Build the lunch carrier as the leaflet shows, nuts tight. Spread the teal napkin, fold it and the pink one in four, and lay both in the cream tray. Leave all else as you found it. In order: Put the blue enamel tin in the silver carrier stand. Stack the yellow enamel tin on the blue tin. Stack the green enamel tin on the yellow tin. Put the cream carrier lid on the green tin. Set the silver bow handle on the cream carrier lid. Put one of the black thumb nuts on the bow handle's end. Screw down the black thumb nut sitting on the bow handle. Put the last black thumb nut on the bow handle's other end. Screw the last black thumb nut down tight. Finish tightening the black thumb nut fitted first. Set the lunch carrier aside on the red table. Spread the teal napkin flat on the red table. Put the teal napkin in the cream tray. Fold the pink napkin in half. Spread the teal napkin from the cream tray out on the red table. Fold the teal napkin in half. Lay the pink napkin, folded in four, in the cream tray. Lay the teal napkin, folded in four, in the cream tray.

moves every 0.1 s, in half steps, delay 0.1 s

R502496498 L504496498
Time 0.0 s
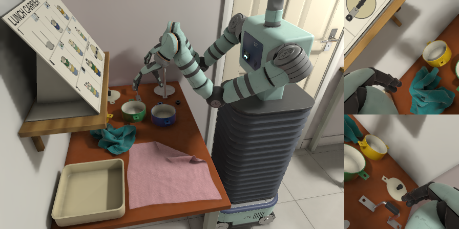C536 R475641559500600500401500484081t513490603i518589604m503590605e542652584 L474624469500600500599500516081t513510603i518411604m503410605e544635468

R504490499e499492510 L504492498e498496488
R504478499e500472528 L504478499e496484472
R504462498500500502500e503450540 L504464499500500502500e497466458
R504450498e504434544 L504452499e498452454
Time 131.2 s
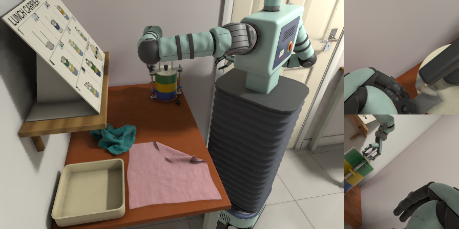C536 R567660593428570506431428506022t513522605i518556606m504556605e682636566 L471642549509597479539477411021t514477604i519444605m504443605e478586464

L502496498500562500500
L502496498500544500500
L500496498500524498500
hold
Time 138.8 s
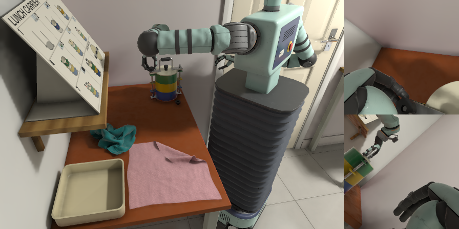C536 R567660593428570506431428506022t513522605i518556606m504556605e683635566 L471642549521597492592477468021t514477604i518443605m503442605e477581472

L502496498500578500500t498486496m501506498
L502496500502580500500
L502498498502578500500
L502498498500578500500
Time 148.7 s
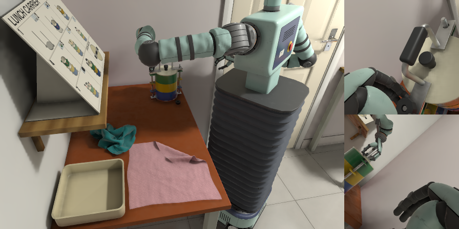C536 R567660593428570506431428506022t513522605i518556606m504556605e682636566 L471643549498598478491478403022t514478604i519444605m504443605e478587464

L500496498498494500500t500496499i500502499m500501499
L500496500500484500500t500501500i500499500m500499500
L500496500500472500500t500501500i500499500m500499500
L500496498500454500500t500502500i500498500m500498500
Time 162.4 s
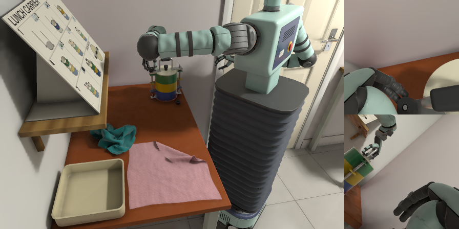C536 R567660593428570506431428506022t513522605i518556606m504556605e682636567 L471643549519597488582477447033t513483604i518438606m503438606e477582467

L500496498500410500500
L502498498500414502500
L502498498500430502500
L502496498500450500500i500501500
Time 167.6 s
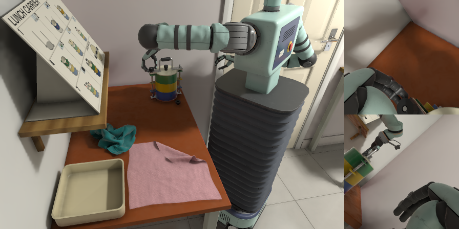C536 R567659593428570506431428506022t513522605i518556606m504556605e683636567 L470643549522597505595477523027t513481604i517441605m504441605e477577479

L502496500500518500500t500501500i500499500m499500500
L502496500500530500500t501494499i500503499m500502499
L504498499500542500500t501488497i500508498m500504498
L504498499502558500500t501489498i500507499
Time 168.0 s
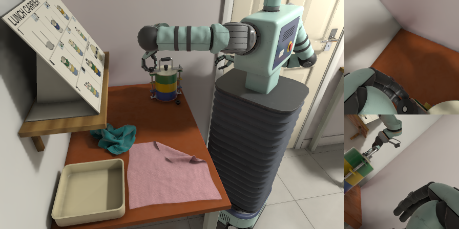C536 R567659593428570506431428506022t513522605i518556606m504556605e683636567 L470643549523597501597477505024t513479604i518442605m503442605e476578477

L502498500502572500500t499490498i500507499
L502498500500578500500m501504499
L502498500500578500500t499489497i500507498m501504499
L502498498500578500500t499488497i499508498m501505499
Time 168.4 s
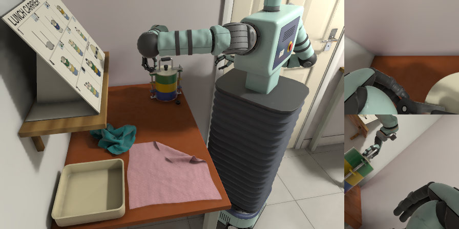C536 R567659593428570506431428506022t513522605i518556606m504556605e683636567 L471643549520597489586477455022t514478604i518444605m503443605e477582470

L504498498500580500500t499486496i499509498
L504498498500580500500
L502498498502578500500
L502498498502578498500
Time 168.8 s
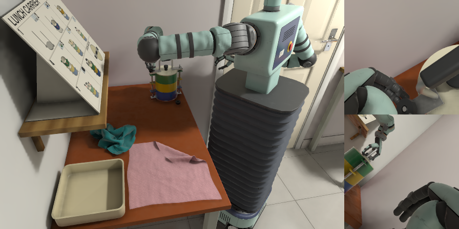C536 R567660593428570506431428506022t513522605i518556606m504556605e683636567 L471643549510597480545477414021t514477604i518444605m504443605e477584464

L501498496500576498500
L502498498500562500500
L502498498500544500500
L500498498500524500500
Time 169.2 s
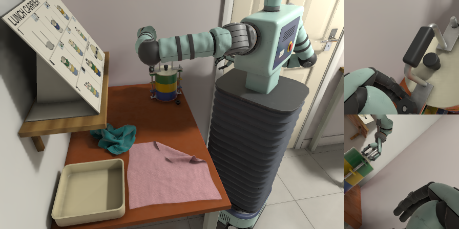C536 R567660593428570506431428506022t513522605i518556606m504556605e683636567 L471643549499598478498478402021t514477604i518444605m504443605e478586464

hold
hold
L500498498498496500500t498489497i500507498m500504499
L500498498498492500500t499496499i500502499m500501499
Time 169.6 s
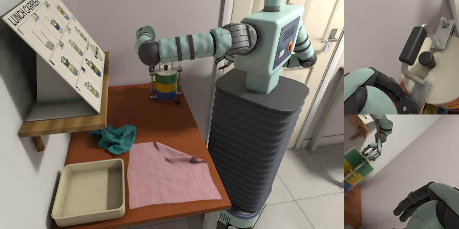C536 R568659593428570506431428506022t513522605i518556606m504556605e683636567 L471643549498598479491478403021t514477604i518444605m504443605e478587464

L498498498498484498500t500501500i500499500m500499500
L498498498500474498500t500501500i500499500m500499500
L498498498500454500500t500502500i500498500m500498500
L500498498498436500500t500502500i499498500m500498500
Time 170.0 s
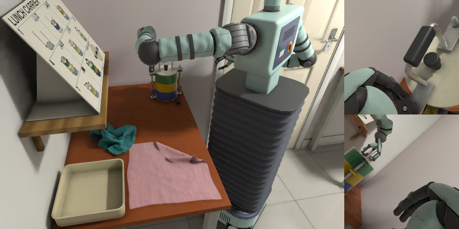C536 R567660593428570506431428506022t513522605i518556606m504556605e683636567 L471643549502598478506478403025t514479604i518442605m504442605e478586464

L500498498498424500500t500503500i499498500m500497500
L498496498500414500500t500502500i499498500e499496506
L500496498502412500500i500499500m500499500
L500496498500410500500
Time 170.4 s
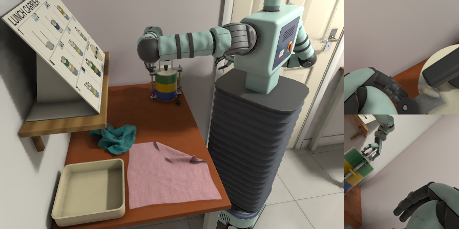C536 R567660593428570506431428506022t513522605i518556606m504556605e682636567 L471643549514597482560477423030t514482604i517439605m504439605e477584464

L500496500500410500500t499501500
L500496500500410500500
L502496498500410500500
L501496496500414502500
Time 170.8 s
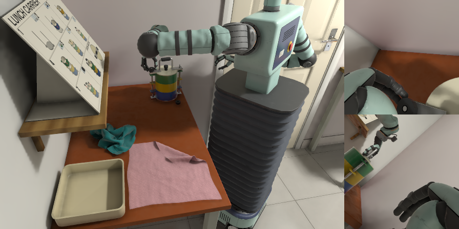C536 R567660593428570506431428506022t513522605i518556606m504556605e683636567 L470643549523597495595477478031t513482604i517439605m504439605e477582471

L502496498500430502500
L500496498500450500500
L500498498500472500500
L502498498
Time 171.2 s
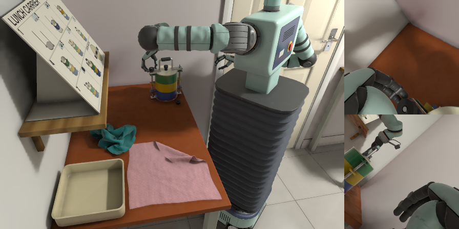C536 R567659593428570506431428506022t513522605i518556606m504556605e683636567 L470643549522597505595478523031t513483604i517439605m504439605e477578479

hold
hold
L502496500500504500500t499498500i500503500m500502500
L502496500500506500500t499495500i500505500m500505500
L502496500500512500500i500505500
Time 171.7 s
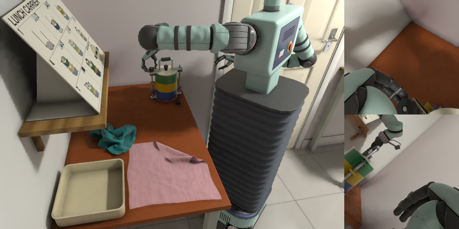C536 R567659593428570506431428506022t513522605i518556606m504556605e683636567 L470643549522597505595478524031t513482604i517440605m504439605e477578479

L502498500500518500500t500496500m500505500
L504498499500530500500i500503499m500501499
L504498499500542500500t501492498i500507498m500502499
L504498499500558500500t501486496i500511497m500504498
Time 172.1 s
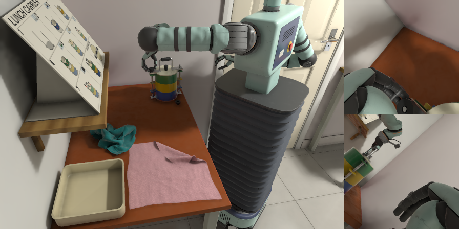C536 R567659593428570506431428506022t513522605i518556606m504556605e683636567 L470643549522597502597478510024t513479605i518442606m504442606e477579477

L504498499500572500500
L502496500502578500500t500486496m500505498
L502496498502580498500i499510497
L502498498500578498500t499487496
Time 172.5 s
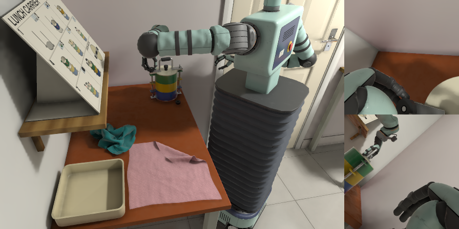C536 R567659593428570506431428506022t513522605i518556606m504556605e683636567 L471643549520597491589478461021t514477604i518444605m503443605e477583470

L502498498500578500500
L504496498500580500500
L504496498500580500500
L501498496502578500500
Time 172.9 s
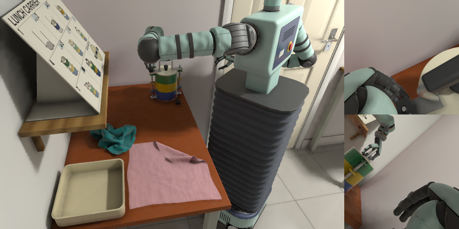C536 R567659593428570506431428506022t513522605i518556606m504556605e683636567 L471643549512597480552477417021t514477604i518444605m503443604e477585464

L501496496502576500500
L502496498500562500500
L500498498500544500500
L500496498500524498500
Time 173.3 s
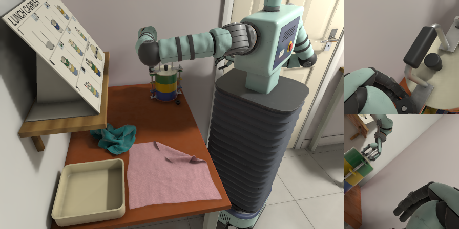C536 R567660593428570506431428506022t513522605i518556606m504556605e683636567 L471643549500598478501478402021t514477604i518444605m503443604e478587464

Lt498487496m501504499
hold
hold
L500496498498496500500t499493499i500505499m500502500
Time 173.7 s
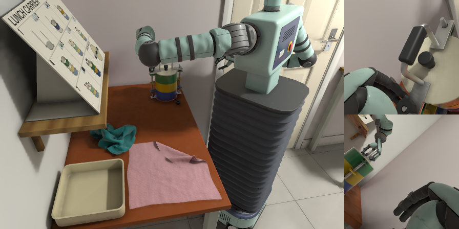C536 R567660593428570506431428506022t513522605i518556606m504556605e683636567 L471643549498598478490478403021t514477604i518444605m504443604e478588464

L498496498498492500500t501500500i500501500m499500500
L498496498500484500500t500501500i500499500m499499500
L498498498500474500500t500501500i500498500m500498500
L498498498500454500500t500502500i500498500m500498500
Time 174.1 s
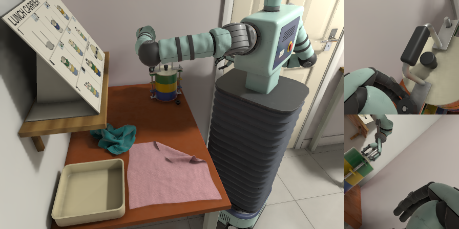C536 R567660593428570506431428506022t513522605i518556606m504556605e683636567 L471643549499597478496478403024t514479604i518443605m503442605e478587464

L500498498500436500500i499498500m500498500
L500498498500424500500
L500496498498416500500m500500499
L500494498500414500500
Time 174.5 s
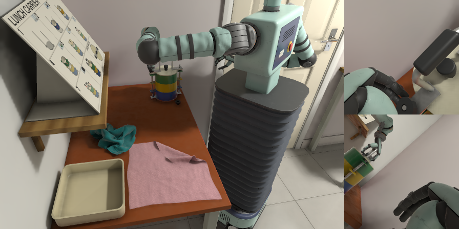C536 R567660593428570506431428506022t513522605i518556606m504556605e682636567 L471643549509597479539477411028t514480604i517440605m503440605e477585463

L500496500500412502500
L500498498500412500500
L500496498500412500500
L500496498500412500500t499501500m500499501
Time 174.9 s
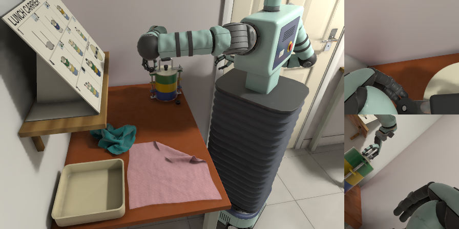C536 R567660593428570506431428506022t513522605i518556606m504556605e682636567 L471643549520597489585477453028t514481604i517440605m503440604e477582469

L502496498500414500500
L502496498500430500500
L502496498500450502500i501500500
L502496498500472502500
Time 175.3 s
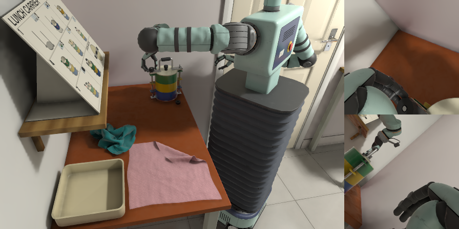C536 R567660593428570506431428506022t513522605i518556606m504556605e683636567 L470643549523597503597477511029t513481604i517440605m503439605e477579477

hold
Li500499500
hold
Lt499497500i500503500m500502500
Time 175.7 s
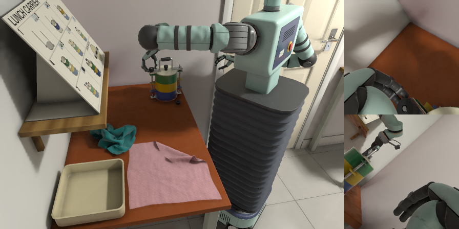C536 R567659593428570506431428506022t513522605i518556606m504556605e683636567 L470643549521598505595478523029t513482604i518440605m503439605e477578479

L502498498500504498500t499495500i500505500m500504500
L502498498500506498500m500504500
L502496500500512500500t500498500i499500500m500504500
L502496500500518500500t500497499i500503499m501500500
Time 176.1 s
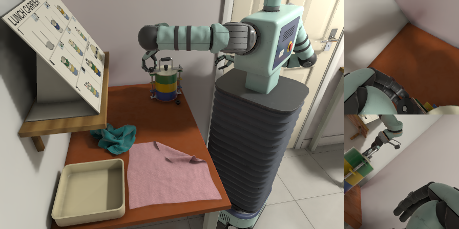C536 R567659593428570506431428506022t513522605i518556606m504556605e683636567 L470643549522597504595477519025t513479605i518442606m503442605e477578479

L502498500500530500500t501491498i500507498m500502499
L502498500500542500500t501485496i500512497m501504498
L502498500502560500500t500486496i499510497
L504498499502576500500t499486496i499509498m500505499
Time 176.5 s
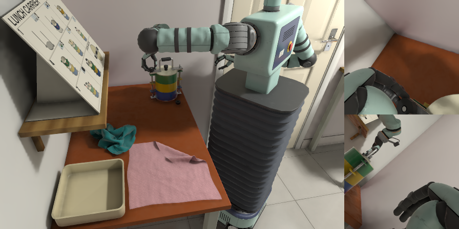C536 R567659593428570506431428506022t513522605i518556606m504556605e683636567 L471643549523597498597477493022t514477604i518444605m503443605e476580476

L504498498500584500500t499485496i499509498m500505499
L502498498500584500500t499486496
L502498498502584500500i500510497
L502498498502584500500
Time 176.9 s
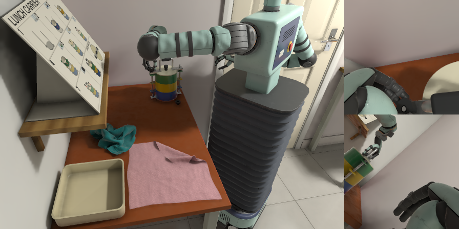C536 R567659593428570506431428506022t513522605i518556606m504556605e683636567 L471643549517597485575477438021t514477604i518444605m503443605e477583468

L502498498500584500500
L502498498500580498500
L501498496500566498500
L502496498500548500500
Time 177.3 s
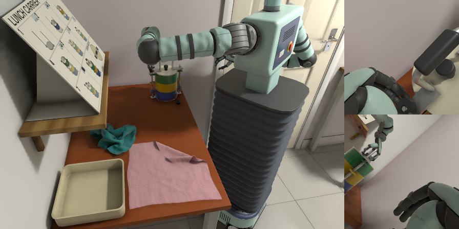C536 R567660593428570506431428506022t513522605i518556606m504556605e683636567 L471643549506597478525477406021t514477604i518444605m503443605e478585464

L500498498500526500500
hold
Lt497486495
hold
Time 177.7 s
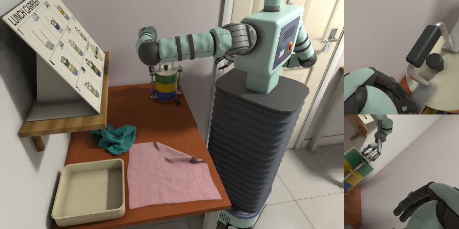C536 R567659593428570506431428506022t513522605i518556606m504556605e683636567 L471643549502597478509478403021t515477604i518444605m503443605e478587464

Lt498489497i499507499m500503499
L500496498t499496500i500502500m500501500
Lt501500500i500499500m500499500
Lt500501500i500499500m500499500
Lt500502500i500498500m500498500
Lt500502500i500498500m500497500
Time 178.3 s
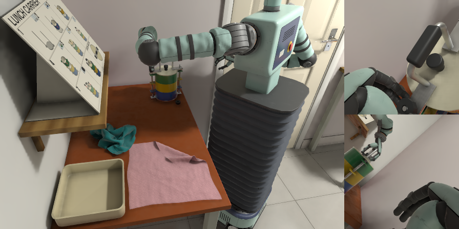C536 R567660593428570506431428506022t513522605i518556606m504556605e683636567 L471643549502597478510477403025t515479605i518442605m503442605e478586464

Lt500504500i500496500m500496500
Lt500503500m500498500
hold
Lt499502500
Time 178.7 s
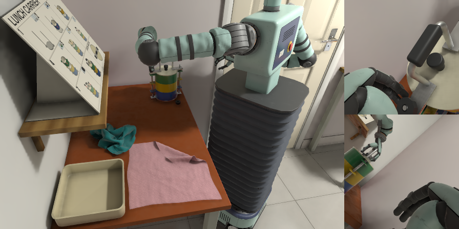C536 R567660593428570506431428506022t513522605i518556606m504556605e682636567 L471643549502597477510477403031t515482605i518438605m503438605e478586464

L502496498
Lt498501500m500499500
Li499500500
L502494500
L502492500
L502476498
L502456498
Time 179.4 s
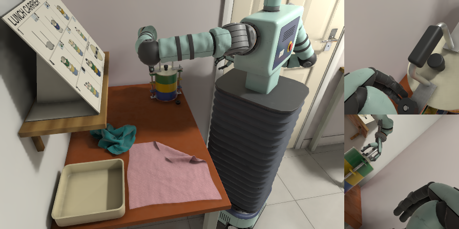C536 R567660593428570506431428506022t513522605i518556606m504556605e683636567 L471642549503597477510477403033t513484605i518438605m503438605e478586464

L502434500
L502420500
L502430500
L502450498
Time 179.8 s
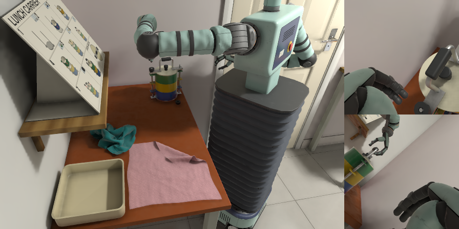C536 R567659593428570506431428506022t513522605i518556606m504556605e683636567 L471630549502597478510477403033t513484605i517438605m503437605e477579463

L502472500
hold
hold
L502498498
hold
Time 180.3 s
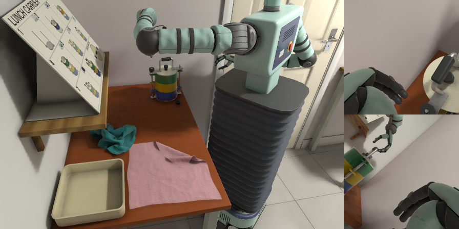C536 R567660593428570506431428506022t513522605i518556606m504556605e682636567 L471623549503597477510477403033t513484605i517438605m503437605e477576463

hold
L515504490502502500500t500502500i500498500m500498500
L530516480504506499500
L548526468506508499500
L561536458508510499500
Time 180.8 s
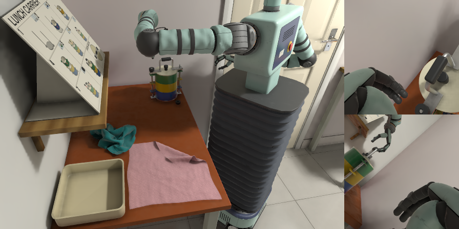C536 R567660593428570506431428506022t513522605i518556606m504556605e683636567 L474625547502598479508479403036t513485605i517437605m503436605e477577460

L569542453508512499500
L575544452508512499500
L573550454508512499500
L573558458508514499500
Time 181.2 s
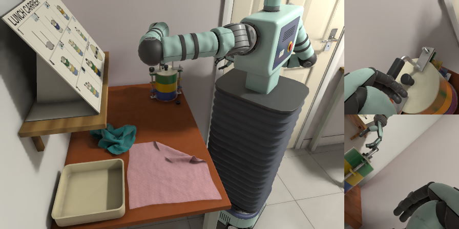C536 R567659593428570506431428506022t513522605i518556606m504556605e682636567 L488635537501599485500485401037t513485605i517436605m502436605e480580449

L568564465508514499500
L561570472510514499500
L547580486510514499500
L532586498508514499500
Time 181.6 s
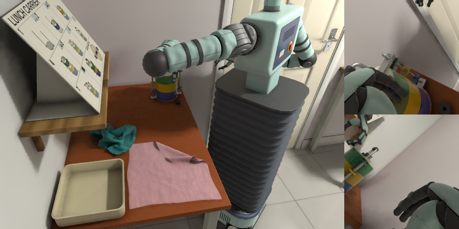C536 R568659593428570506431428506022t513522605i518556606m504556605e683636567 L503649530500600492489492401037t513485605i517436605m503436605e484588441

L517584510508512499500
L505574520508510499500
L498556518506508499500
L498534512504506499500
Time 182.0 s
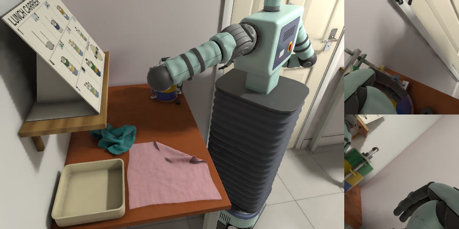C536 R567659593428570506431428506022t513522605i518556606m504556605e683636567 L507668532500600498480498402037t513485605i517436605m503436605e487602442

L499516504
hold
L502496500
hold
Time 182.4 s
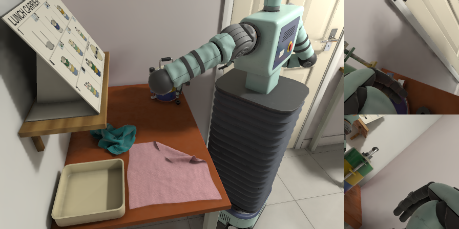C536 R567659593428570506431428506022t513522605i518556606m504556605e683636567 L506673534501600500478500403037t513485605i517436605m503436605e488605444

L500500500
L500514500
L502530500
L500538500500498502500
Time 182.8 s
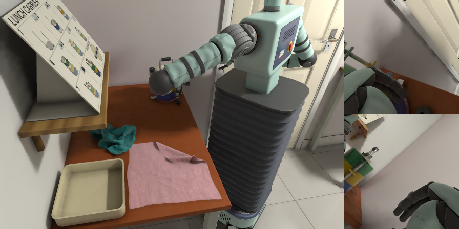C536 R567659593428570506431428506022t513522605i518556606m504556605e683636567 L507675534500600500478500403037t513485605i517436605m503436605e488606444

L500540500
L502536500
L502526500
L502512500
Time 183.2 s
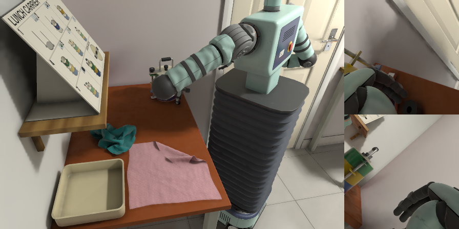C536 R567659593428570506431428506022t513522605i518556606m504556605e683636567 L506683534500600500478500402037t513485605i517436605m503436605e490612445

hold
hold
Lt500496500i500503500m500503500
Lt500494500i500505500m500505500
Li500505500
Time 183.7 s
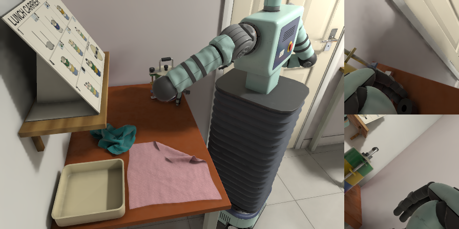C536 R567659593428570506431428506022t513522605i518556606m504556605e683636567 L507685534500600500478500402036t513485605i517436605m503436605e491613446

Lt500495500i500505500m500505500
Lt500496500i500505500m500505500
Lt500496500i500505500m500505500
Lt500501500i500501500m500505500
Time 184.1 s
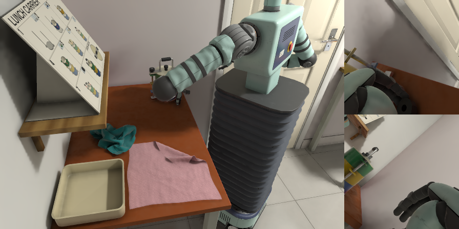C536 R567659593428570506431428506022t513522605i518556606m504556605e683636567 L507685534500600500478500402024t513479605i517442606m503442605e491613445

Lt500496499i500503499m500501499
Lt501489497i500506498m500502499
Lt501482495i500510497m501503498
Lm501504498
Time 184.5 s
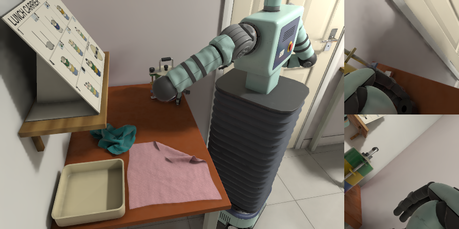C536 R567659593428570506431428506022t513522605i518556606m504556605e683636567 L507685534500600500478500402021t513478604i518445605m503444605e491613445

Lt501484495i500511497m501506498
hold
hold
L500480500
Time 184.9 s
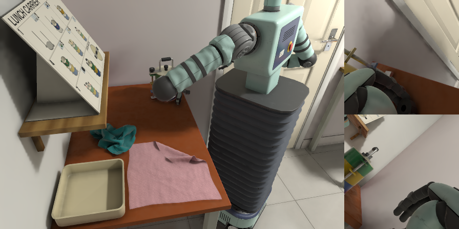C536 R567659593428570506431428506022t513522605i518556606m504556605e683636567 L507685534500600500478500402020t513477604i519445605m504443605e491613445

L500462500
L498442502500498500500
L495424505500496500500
L489410511500492500500
